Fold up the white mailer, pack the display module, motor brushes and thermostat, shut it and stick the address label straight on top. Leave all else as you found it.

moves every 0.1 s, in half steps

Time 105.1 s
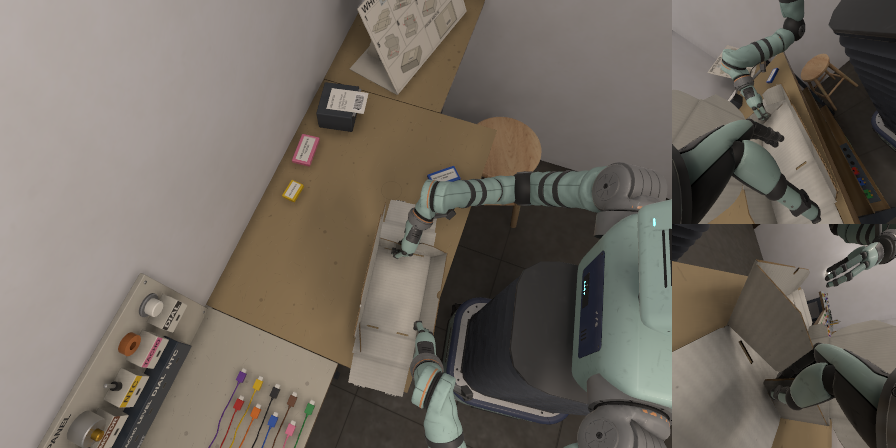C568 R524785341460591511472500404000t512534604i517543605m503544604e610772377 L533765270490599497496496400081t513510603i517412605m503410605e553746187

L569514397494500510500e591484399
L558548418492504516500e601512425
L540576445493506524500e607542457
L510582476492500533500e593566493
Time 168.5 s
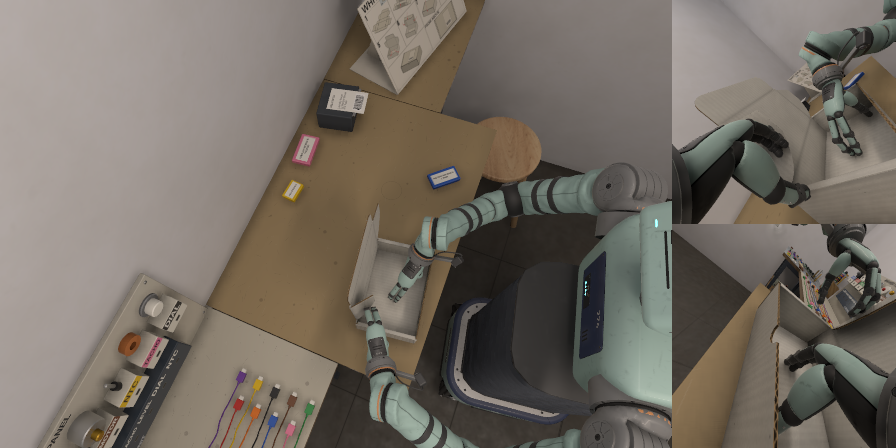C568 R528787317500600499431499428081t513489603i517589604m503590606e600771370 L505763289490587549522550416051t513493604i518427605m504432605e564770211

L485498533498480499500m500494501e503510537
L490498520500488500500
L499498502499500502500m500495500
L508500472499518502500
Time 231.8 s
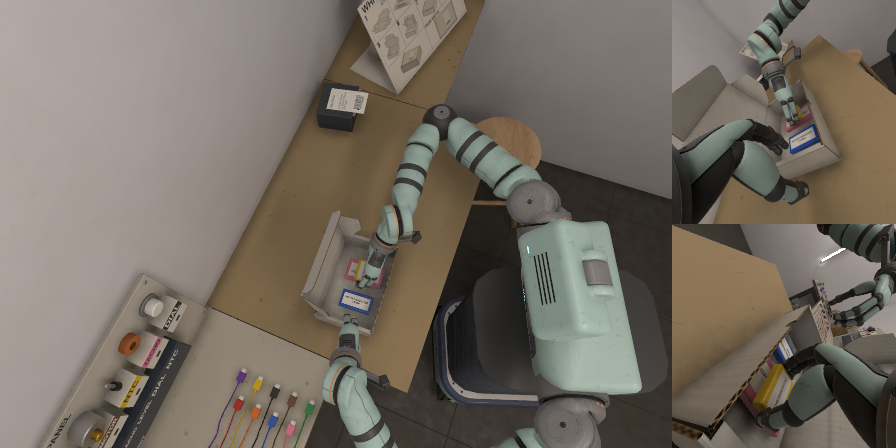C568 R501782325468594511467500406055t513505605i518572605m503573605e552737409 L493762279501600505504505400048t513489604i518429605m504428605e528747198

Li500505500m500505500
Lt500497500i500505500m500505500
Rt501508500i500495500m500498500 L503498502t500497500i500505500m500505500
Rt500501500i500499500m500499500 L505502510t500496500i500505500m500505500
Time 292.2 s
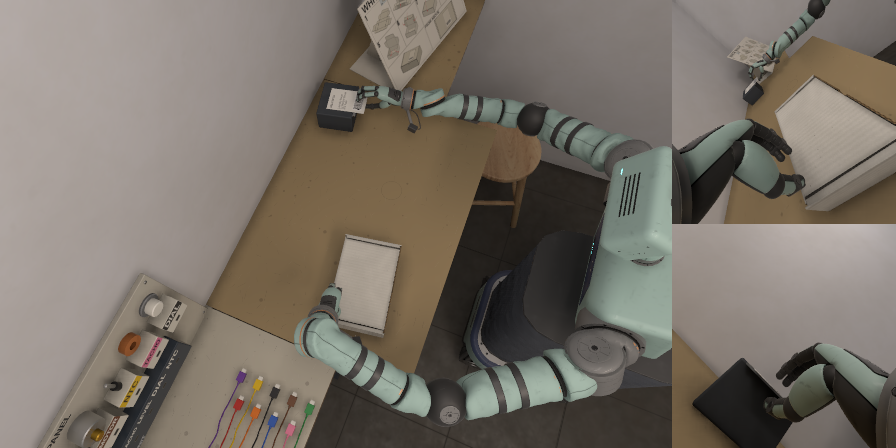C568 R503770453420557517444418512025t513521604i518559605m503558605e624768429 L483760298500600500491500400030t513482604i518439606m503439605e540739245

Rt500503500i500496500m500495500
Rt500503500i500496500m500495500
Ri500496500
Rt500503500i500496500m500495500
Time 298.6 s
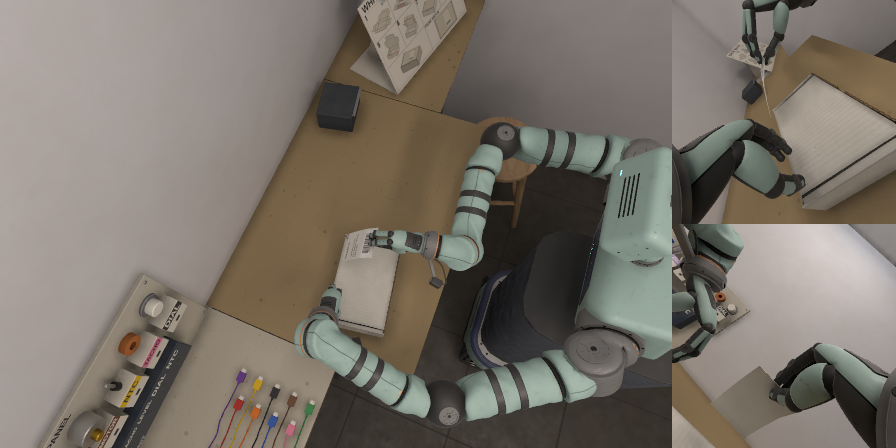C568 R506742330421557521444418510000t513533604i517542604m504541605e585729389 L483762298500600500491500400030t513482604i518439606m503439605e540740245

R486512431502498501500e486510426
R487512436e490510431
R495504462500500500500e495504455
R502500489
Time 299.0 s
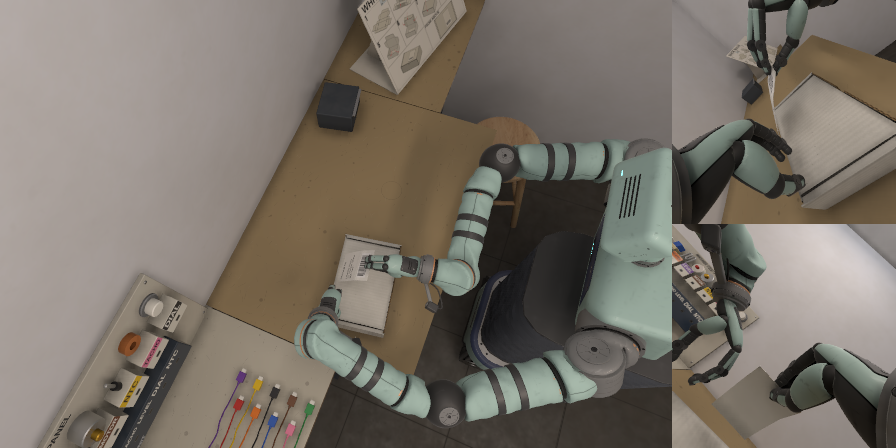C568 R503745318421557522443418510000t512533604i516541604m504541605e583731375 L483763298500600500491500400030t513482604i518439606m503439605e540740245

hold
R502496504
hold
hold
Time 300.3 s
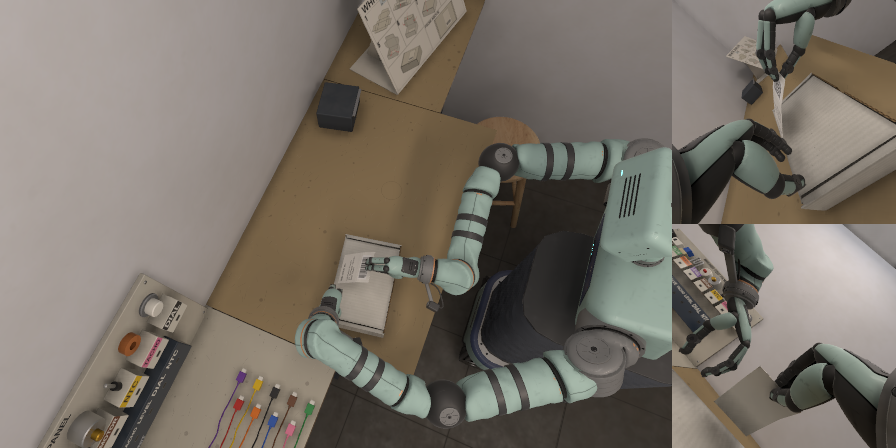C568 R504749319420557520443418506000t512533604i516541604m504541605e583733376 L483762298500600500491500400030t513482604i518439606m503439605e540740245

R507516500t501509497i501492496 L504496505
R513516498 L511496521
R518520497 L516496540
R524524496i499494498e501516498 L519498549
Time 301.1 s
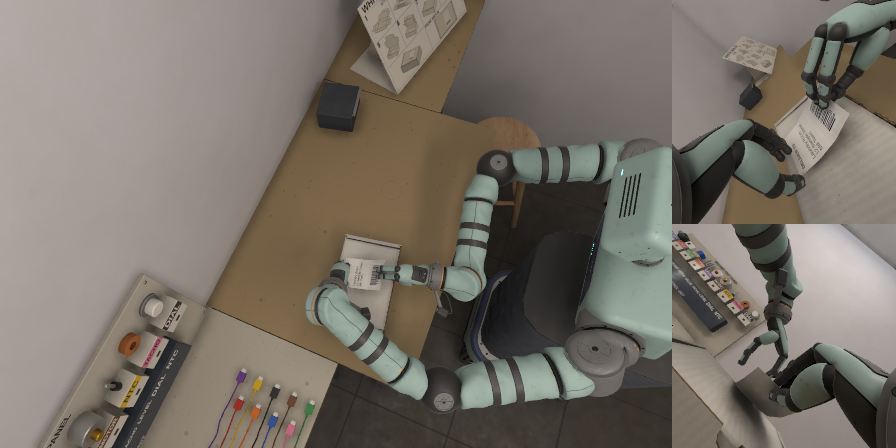C568 R511761317420557520443418506000t513532604i518541605m504541605e584741377 L488763315500600500490500401030t513482604i518439606m503439605e539741251

R513526498 L519500546
R510520499 L521512536
R507514500e500504496 L519522523
L514522511
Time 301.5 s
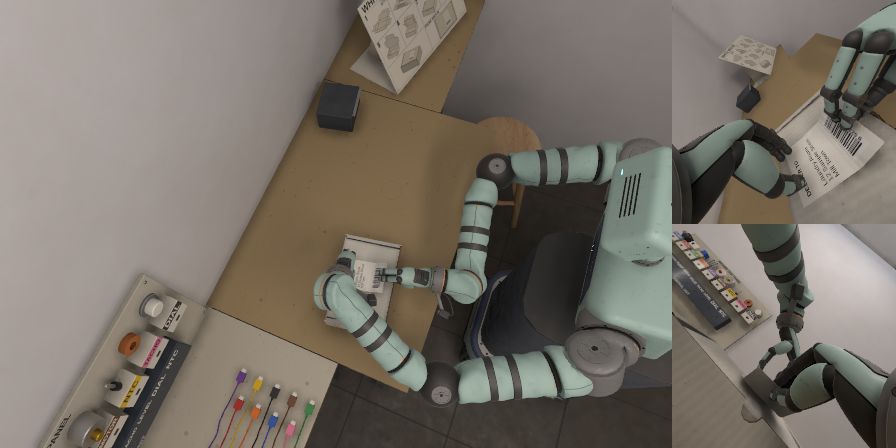C568 R512766317420557520443418506000t513532604i518541605m504541605e584744376 L491767322500600500490500400030t513482604i518439606m503439605e539744254

L508518502
L504512500
L503510502
L502510501
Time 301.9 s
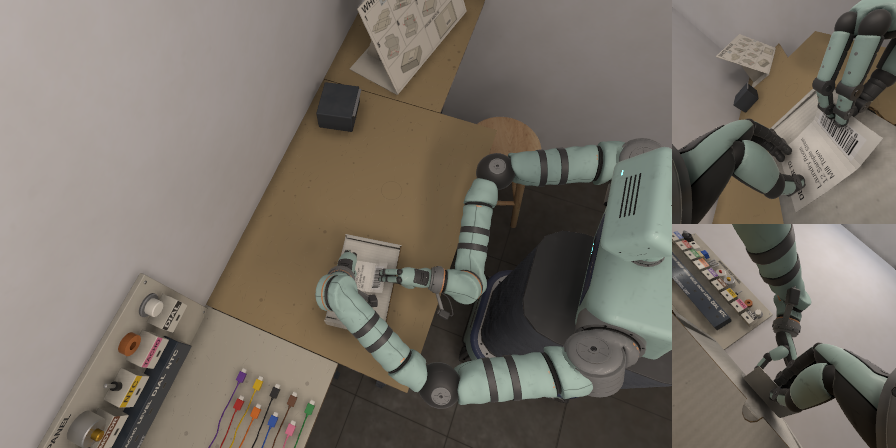C568 R512766317420557520443418506000t513532604i518541605m504541605e584744376 L492770322500600500490500401029t513482604i518439606m503440605e539746253

Ri499493496m499496498 L503510499
hold
hold
Rm500498499
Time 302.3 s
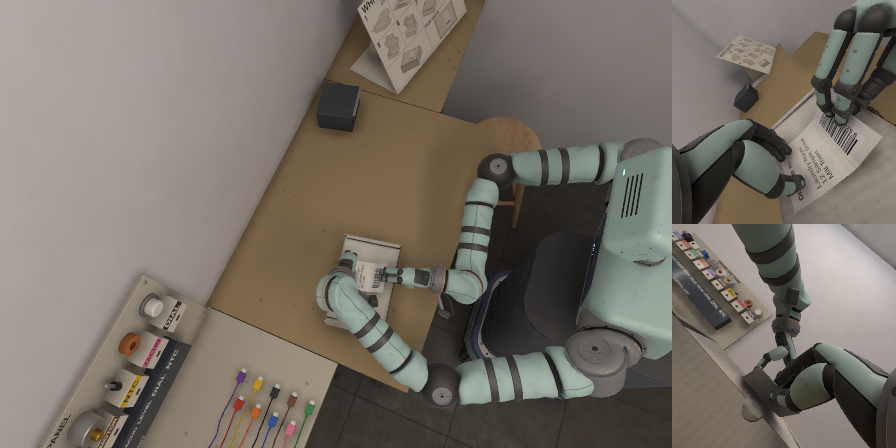C568 R512766317420557520443418506000t513532604i518541604m503541605e584744376 L492770322500600501490501401029t513482604i518440605m503440605e539746254

R502498501 Lt500501500
Lm500499501
R499498502 Li500499500
Lm500498501
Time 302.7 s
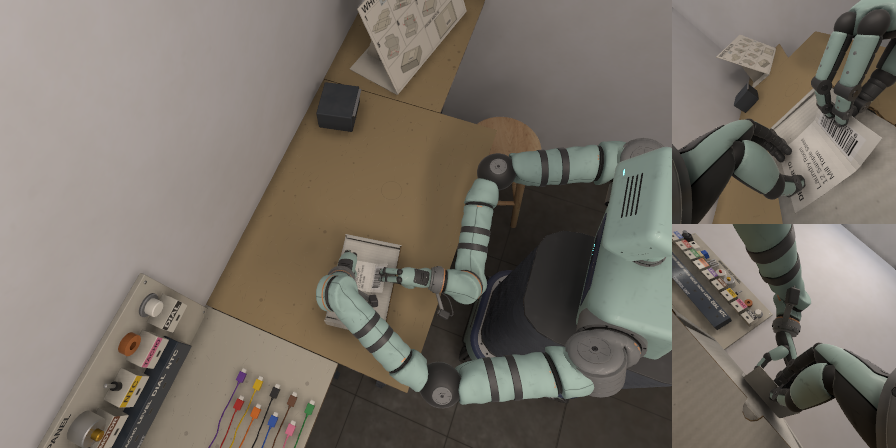C568 R512766317420557520443418506000t513532604i518541604m503541605e584744376 L492770322500600501490501401029t513482604i518440605m503440605e539747254

R502498501
hold
Lm501498501
Rt500505498i499496498m500499499
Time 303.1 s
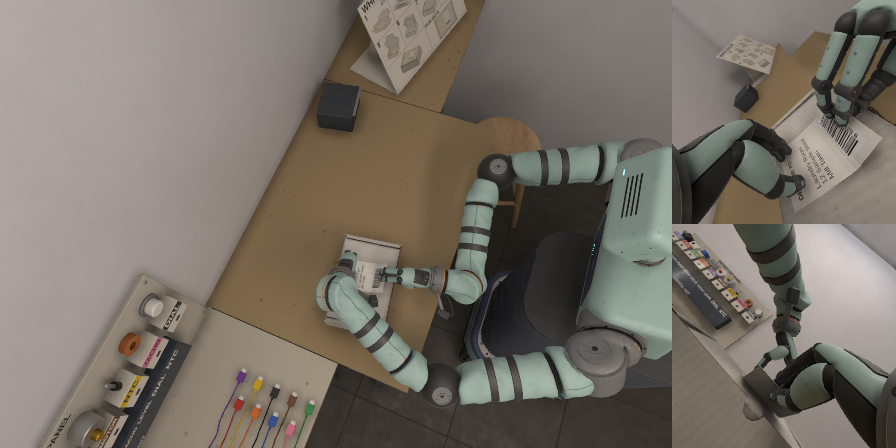C568 R512766317420557520443418506000t513532604i518541604m503541605e584744376 L492770322500600501490501401029t513482604i518440605m503440605e539747254

Rt501500500i500499500m500499500
Rt500499500i500501500m500501500 Lt499501501m500497501
Rt500498500i500502500m500502500
Rt500498500i500503500m500503500 Lm500497502
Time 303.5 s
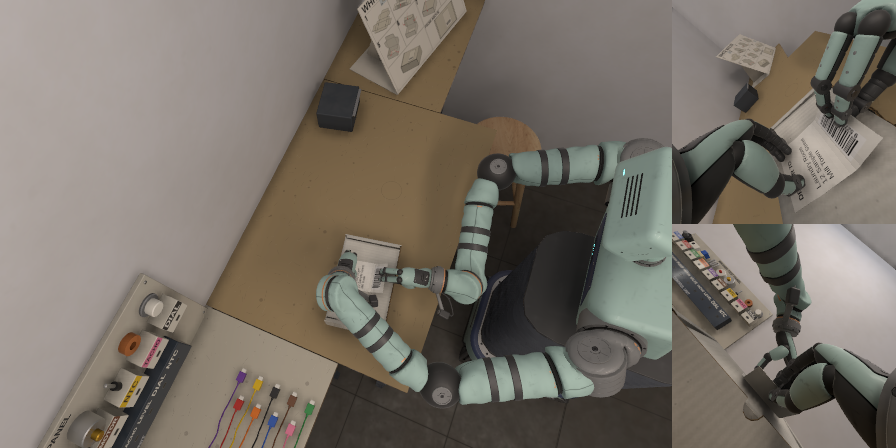C568 R512766317420557520443418506000t513531604i518543604m503542605e584744376 L492770322500600500490500400029t513481605i518439605m504440605e539746254

Rt500497500i500503500m500504500 Li500499500
Rt500490500i501510501m500511500
Rt500489500i500510501m500511500
Rt500489500 Li500501500
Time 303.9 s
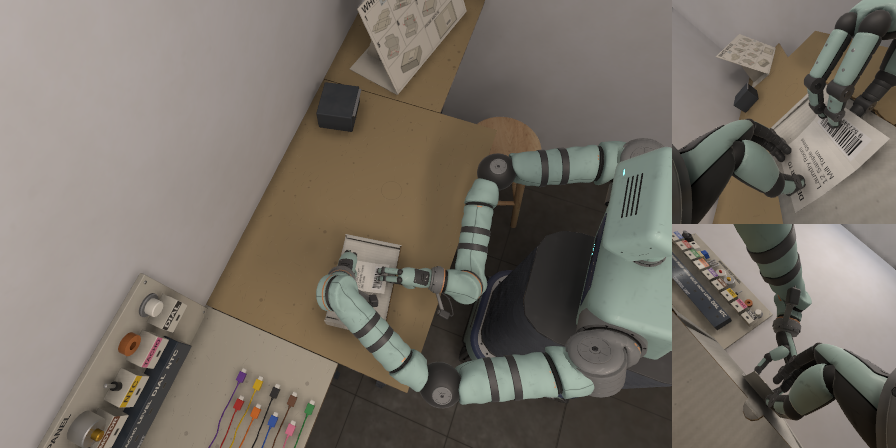C568 R512766317420557520443418506014t513524604i518550605m503551605e584744376 L492770322500600500490500400030t513482605i518439605m504440605e539746254

Rt499493500m501505501
Rt499495500i500502500 Lt499502500
Rt499497500 Lm500496501
Rt499499500i500501500
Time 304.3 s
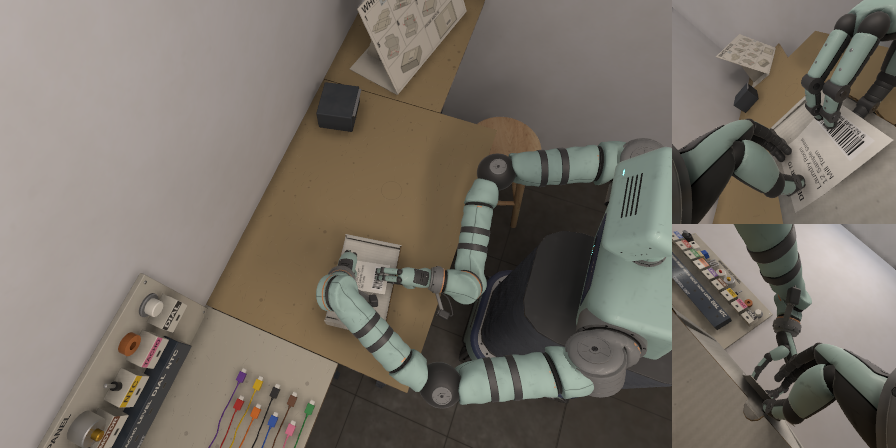C568 R512766317420557520443418506025t513517604i518555605m504555606e584744376 L492770322500600500490500400029t513482605i518440605m504440605e539746254

Rt499500500
Rt498501500
R513496498t499504500
R535496493t500506500 L502506501m499496502
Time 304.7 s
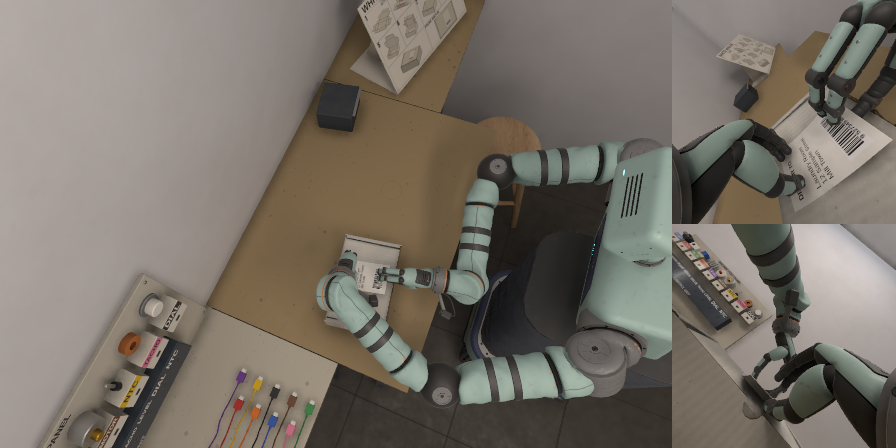C568 R514766316420557520443418506024t512519604i518555605m504555606e584745376 L492770322500600500490500400029t513482605i518440605m504440605e539746254

R548496489
R554496488e503522502 Lt499502500
R552500492498502496500e503522502 L502506501t499502500
R543512498495504490500t500501500 Lm500495502
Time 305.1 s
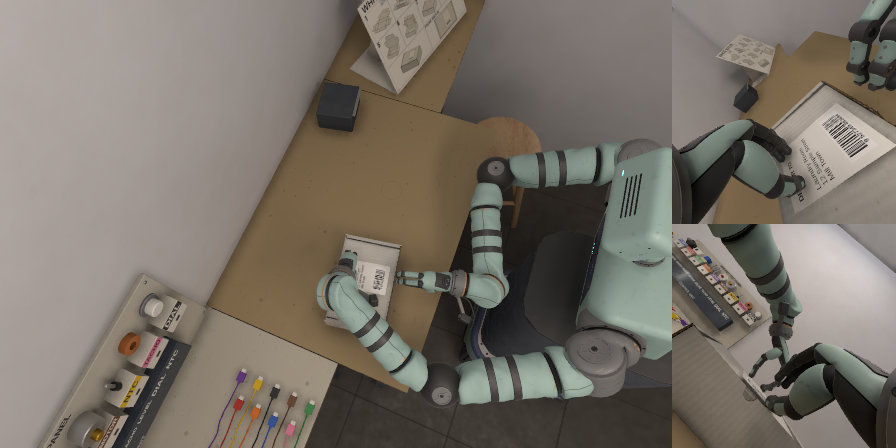C568 R525766314422560519441420507020t513523604i518555605m504555606e585750377 L492770322500600500490500401030t512482604i518440605m503441605e539747254

R531520507491504480500
R518528516488506474500 Lm500494502
R508532519487506476500 Li500499500
R500532516490504482500e505510510
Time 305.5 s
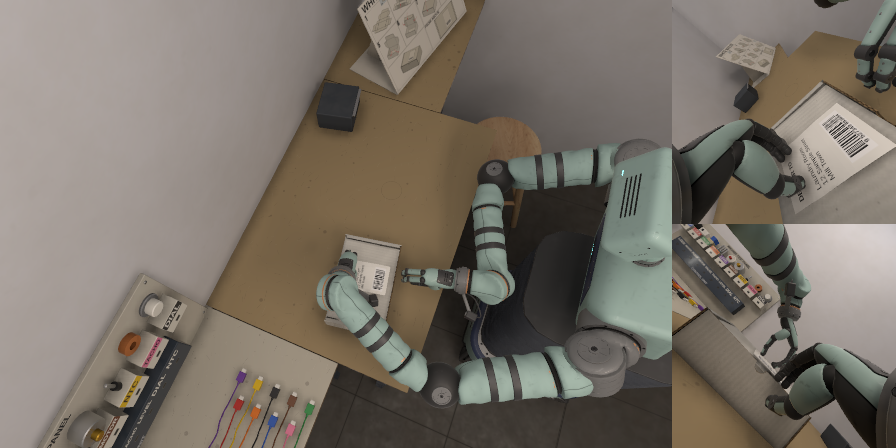C568 R529774317434573516428432516019t513523604i518555605m504555606e587757379 L492770322500600500490500400030t512482604i518440605m503441605e539747254

R492528514494502487500e502498508 L511506497m500493502
R488522509497502493500e500496504 L527506493t500501500
R490516505 L538506490
L544506489
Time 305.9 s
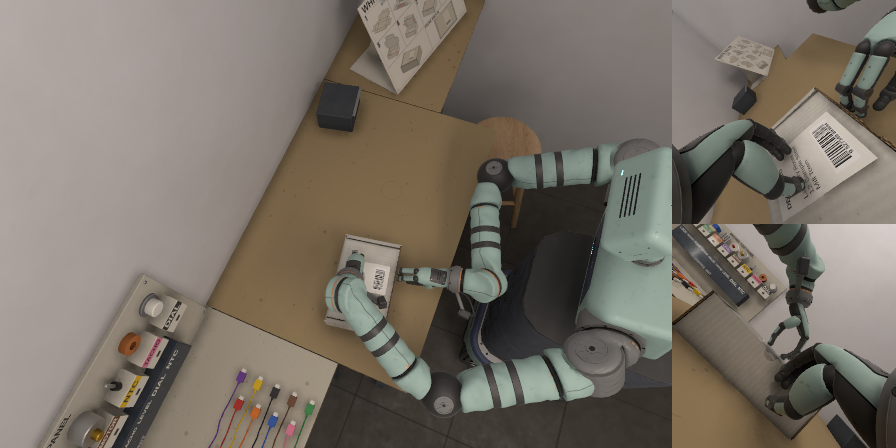C568 R526778318437576516426435518019t513523604i518555605m504554605e588757380 L497770321499600501490500400033t511483604i518439605m503436606e540748249

Rm500501500 L544506489t501500500
L541508490t502497500i500502500m501501500
L541508490t502492499i500505499m501504499
Rm500502500 L544508489t501488498i500507499m501506499
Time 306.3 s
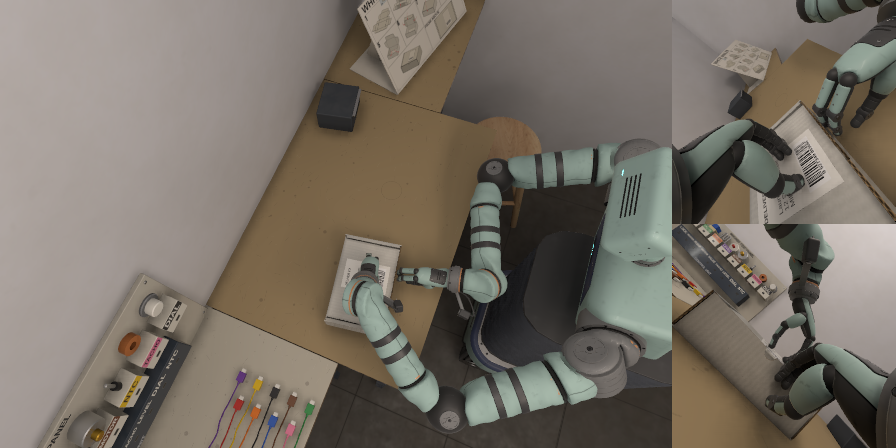C568 R526778318437576516426435518018t513523604i518555605m504554605e588757380 L506770319499600501490501400026t512479604i518442605m503438605e542750242

L544506489t501489498i500506499
L543506491t501496499i500502500
Rm499503501 L533504492t500502500i500498500
L518504494t499510502i500493501m500497501
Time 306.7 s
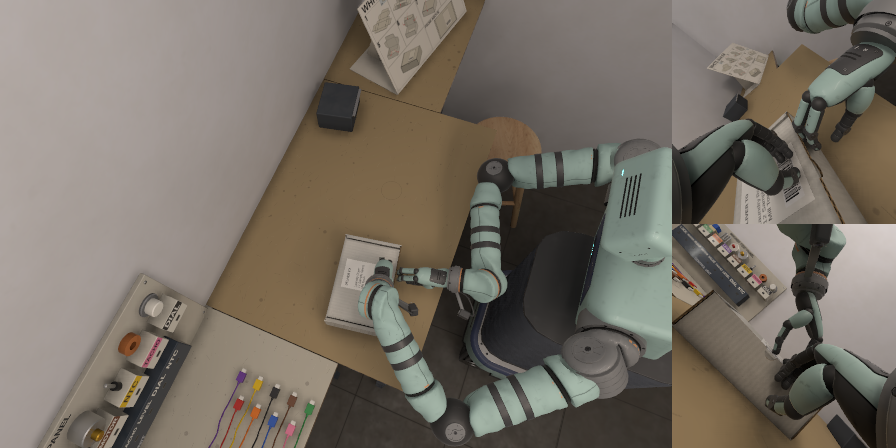C568 R526778318437576516426435518018t513523604i518555605m503554604e588757380 L513771317499600501490500400017t513473603i517445604m504442604e544750236

Rm499504501 L505496499i500492502m500496502
Rm500504501 L502486501t500509502i500492502m500496502
R515484502m500503501 L498466487500498500500t500506501
R542462500498498499500m500502501 L492440460503494499500t500502500i500500499
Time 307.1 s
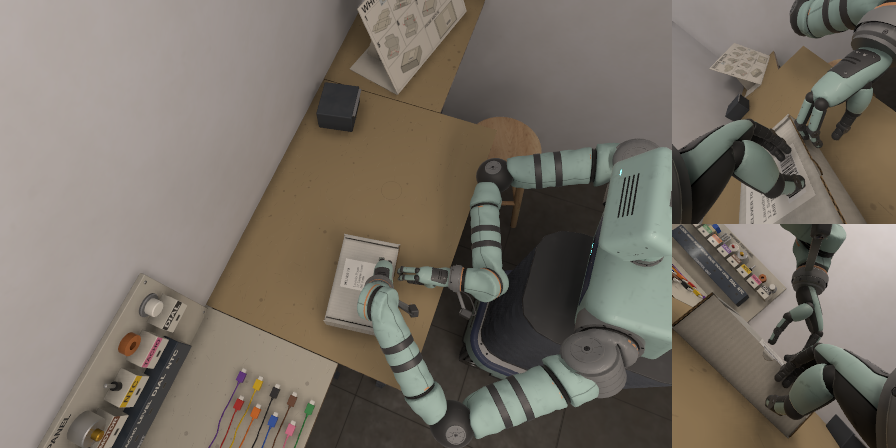C568 R528776318438577515425436518020t513523604i518555605m503557605e588758381 L512766315500600501491501400032t512482605i518437606m504438606e544748235

R553446513499496497500m500499500 L481434435507490500500m500501500
R538442542499494495500m500498500e507486551 L472448418512486500500
R521444562500492493500e506468571 L468462410512482500500i500501500m500501499
R514444569498492492500e510462576 L466466409512482500500
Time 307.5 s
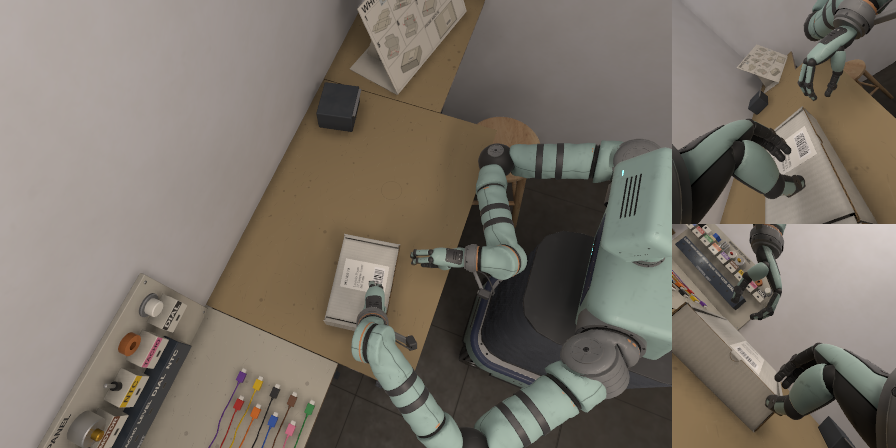C568 R535765328440580511422439514019t513523604i518555605m503556606e589756391 L506756297499600509503509400030t512482604i517439605m504439605e550742223

R513444571498492492500e517462576 L469466409512482500500
R514442569498492492500e523458574 L469464409512482500500
R514454555500494493500e518466555 L477472430509486501500
R508478526e508484526 L492486467
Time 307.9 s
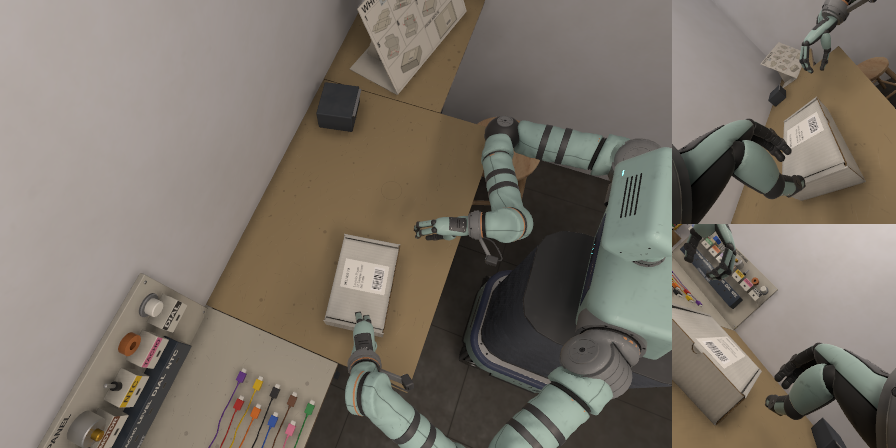C568 R538755340444583507418444511019t513523604i518555605m503555606e593748406 L500749280497598517514518403030t512482604i517439605m504439605e557739213

L499496495500498500500
hold
L503498502
hold
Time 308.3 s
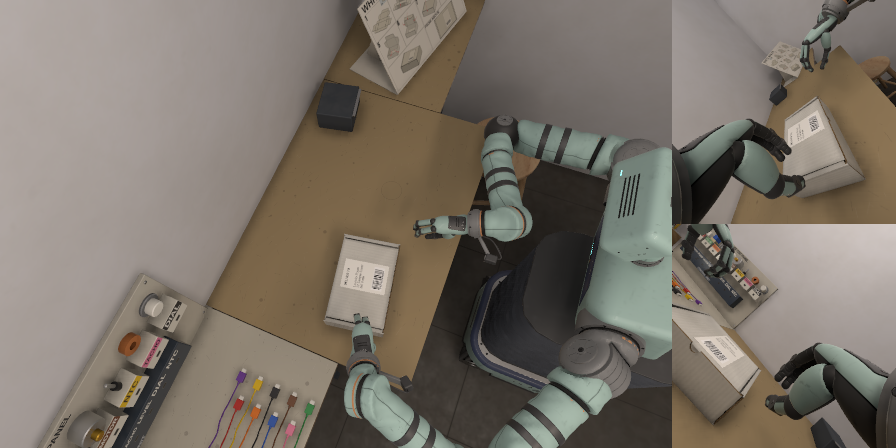C568 R537755340445583507418444511019t513523604i518555605m503555606e593748407 L500750280498598517514517403030t512482604i517439605m504439605e557739212

hold
hold
L502498501
hold
hold
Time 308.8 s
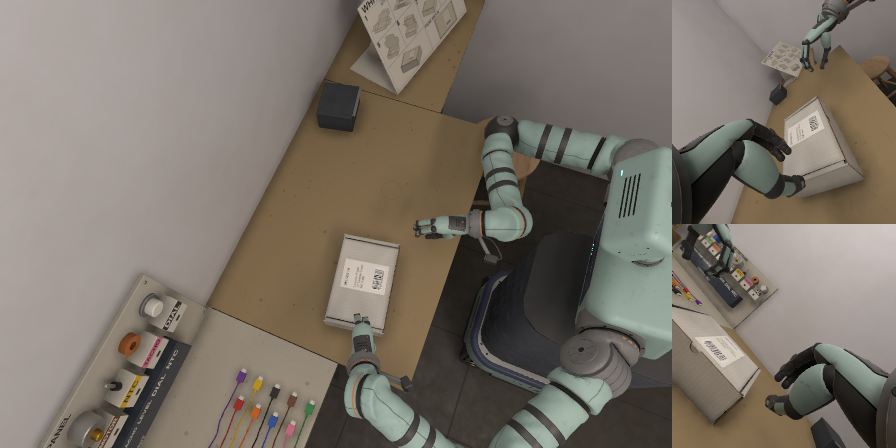C568 R537755340445583507418444511019t513523604i518555605m503555606e593748407 L500750280498598517514517403030t512482604i517439605m504439605e557739212

hold
hold
hold
hold
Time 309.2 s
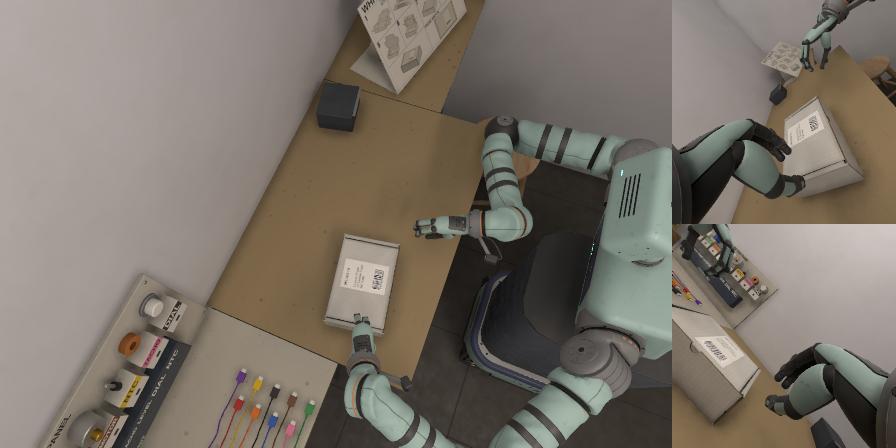C568 R537755340445583507418444511019t513523604i518555605m503555606e593748407 L500750280498598517514517403030t512482604i517439605m504439605e557739212

hold
hold
hold
hold
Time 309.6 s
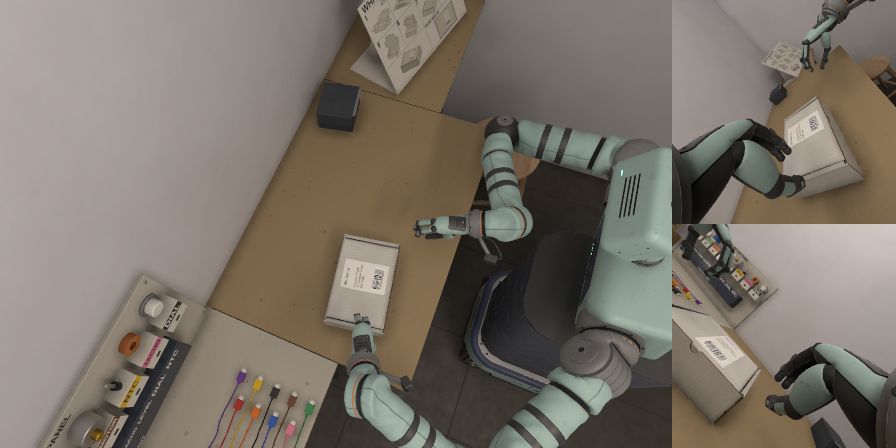C568 R537755340445583507418444511019t513523604i518555605m503555606e593748407 L500750280498598517514517403030t512482604i517439605m504439605e557739212

done
